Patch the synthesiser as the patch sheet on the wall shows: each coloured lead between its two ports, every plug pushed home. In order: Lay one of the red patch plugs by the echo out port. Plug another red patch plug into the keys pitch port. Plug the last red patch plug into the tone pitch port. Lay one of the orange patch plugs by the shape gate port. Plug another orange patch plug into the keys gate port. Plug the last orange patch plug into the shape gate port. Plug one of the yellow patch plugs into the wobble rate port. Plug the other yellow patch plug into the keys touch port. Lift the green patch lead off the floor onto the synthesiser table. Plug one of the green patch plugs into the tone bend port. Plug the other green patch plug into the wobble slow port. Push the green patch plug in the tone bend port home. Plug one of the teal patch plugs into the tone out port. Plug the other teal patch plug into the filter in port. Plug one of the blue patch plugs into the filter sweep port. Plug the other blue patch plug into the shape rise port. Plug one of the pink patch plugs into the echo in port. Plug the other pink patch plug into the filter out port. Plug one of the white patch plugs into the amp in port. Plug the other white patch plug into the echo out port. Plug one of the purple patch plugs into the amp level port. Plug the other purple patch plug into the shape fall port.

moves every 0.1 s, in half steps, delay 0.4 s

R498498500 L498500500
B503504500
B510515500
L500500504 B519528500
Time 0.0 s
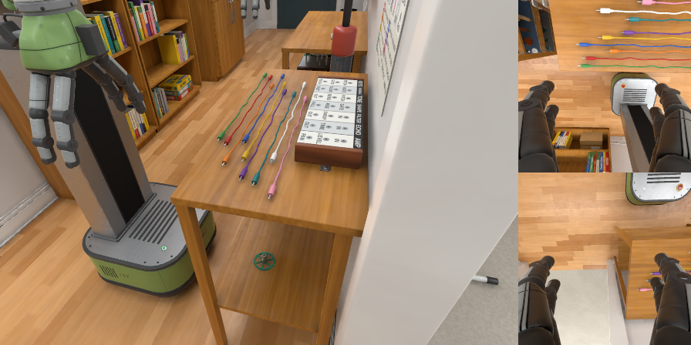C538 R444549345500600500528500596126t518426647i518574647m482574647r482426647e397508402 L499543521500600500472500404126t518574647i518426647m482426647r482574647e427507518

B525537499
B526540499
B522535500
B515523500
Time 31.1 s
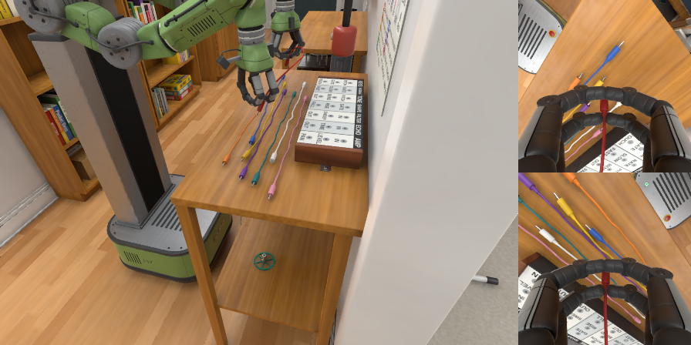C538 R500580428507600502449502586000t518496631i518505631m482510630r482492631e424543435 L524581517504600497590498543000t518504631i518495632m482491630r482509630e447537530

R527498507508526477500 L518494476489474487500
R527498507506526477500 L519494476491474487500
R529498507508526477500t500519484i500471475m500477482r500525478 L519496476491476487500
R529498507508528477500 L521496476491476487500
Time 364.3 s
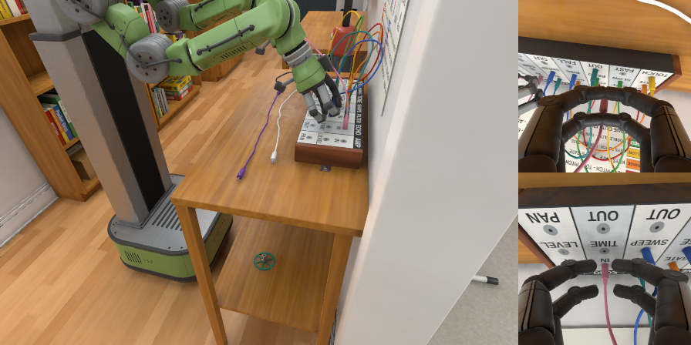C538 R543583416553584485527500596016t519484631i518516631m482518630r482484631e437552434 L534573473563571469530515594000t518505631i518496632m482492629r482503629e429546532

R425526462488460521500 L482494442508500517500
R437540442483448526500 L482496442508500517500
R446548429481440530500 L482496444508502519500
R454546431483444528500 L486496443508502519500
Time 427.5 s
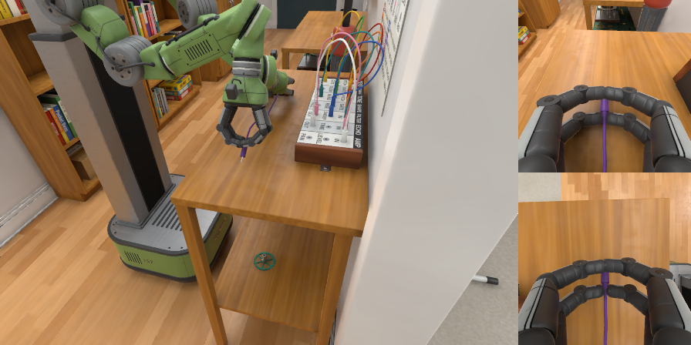C538 R491589391490594467404500527000t518496631i518505631m482509631r482491631e425551431 L516600497523553582596500473000t518504631i518495632m482491630r482509630e455537500

R500496500502508498500 L504480500476492505500
R500496500502508500500 L504482500472492505500
R500496500504508500500 L506484499470492505500
R500494500504508498500 L506484499472492505500
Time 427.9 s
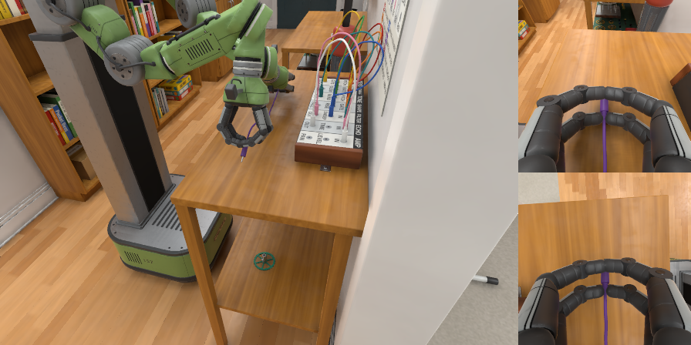C538 R491589391490594469405500531000t518496631i518505631m482509631r482491631e426551431 L517596497522558579596499474000t518505631i518495632m482491631r482509631e454537503

R500494500502508498500 L506484499472492505500
R500496500502508500500 L504484500472490505500
R500496500502508500500 L504484500472490505500
R500496500502508498500 L506486499472492503500
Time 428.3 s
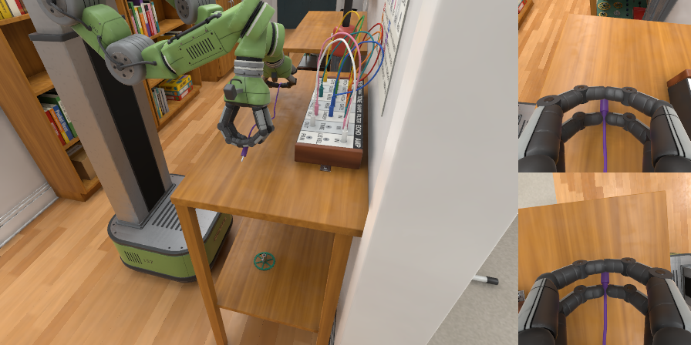C538 R491588390489595471407500537000t518496631i518505631m482509631r482491631e427550430 L518593496515573566598498480000t518505631i518495632m482491631r482509631e453535508

R500496500504508498500 L506486499472492503500
R500496500504508498500 L504484498472490505500
R500494502504510498500 L504484496472488503500
R500492504506514495500 L503486494474484501500
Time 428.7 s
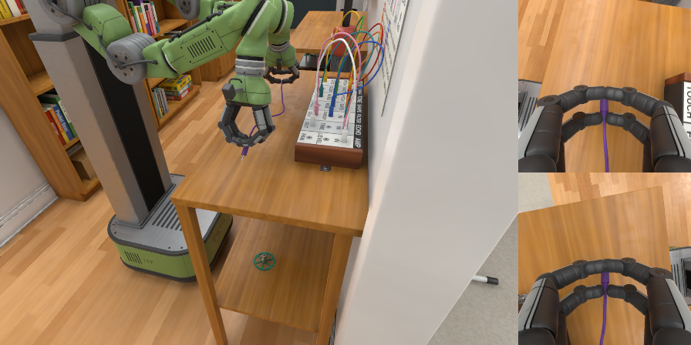C538 R492587390488596474409500542000t518496631i518505631m482509631r482491631e429550429 L519590495509586551599498486000t518505631i518495632m482491631r482509631e453533512

R503490506509520491500 L501486490476480499500
R505486508511526489500 L500484486478476498500
R505484510513530487500 L500484484479470496500
R505484511514532484500 L498484482479468494500
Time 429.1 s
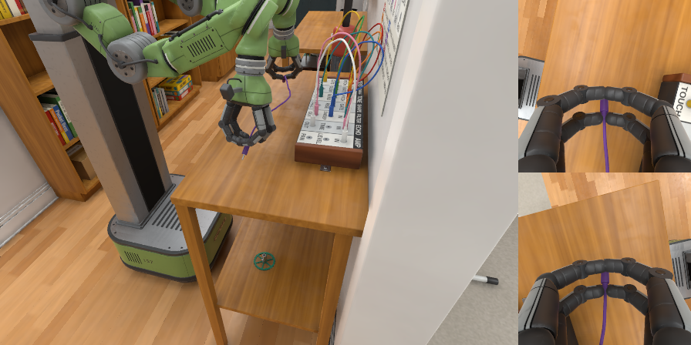C538 R492587390488597477412500548000t518496631i518505631m482509631r482491631e430549428 L520588494503595532600499494000t518505631i518495632m482491631r482509631e453531516

R505484511514532484500 L498484480479468494500
R507484511514532484500 L500484480479468494500
R507484511514532484500 L500486480479468494500
R507484513515532486500 L500484480479468494500
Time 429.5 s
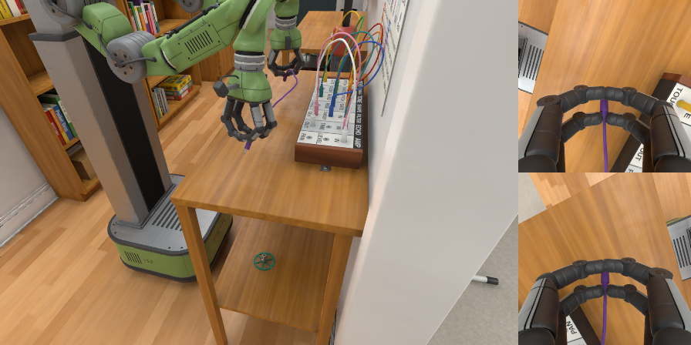C538 R493584392492599486423503563000t518496631i518505631m482509631r482491631e430548426 L521585490501599516599497513000t518504631i518495632m482491631r482509631e453529518

R507484513513530487500 L500486480479468494500
R509486513510530485500 L502488478479470492500
R513488513508528485500 L504490477481472490500
R515492512506526485500 L506492477481474488500
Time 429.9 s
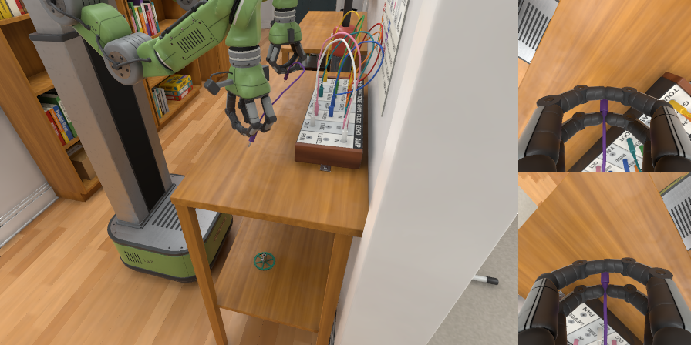C538 R495581395502600498441503581000t518496631i518505631m482509631r482491631e429549425 L521582485503600501593497537000t518504631i518495632m482491631r482509631e451528521

R519494512504524485500 L507494475480476484500
R522494514502522486500 L507496475480478482500
R522494514500522486500 L508498477480478484500m500527478r500473477
R520494514500524486500 L510498477480478484500
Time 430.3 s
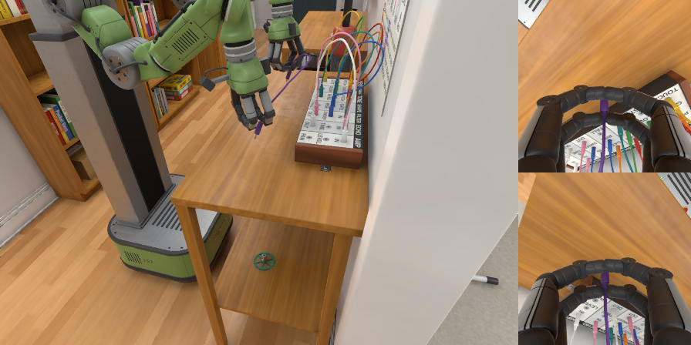C538 R498579398513599504461501592000t518496631i518505631m482509631r482491631e428551425 L522579480510599487582499557000t518504631i518495632m482491631r482509631e447529523

R522496514500524484500 L509498475480478482500
R522496514500522484500 L509498475482478482500
R521494512500522486500 L511496475482476482500
R521494512500524486500 L509498475480476482500
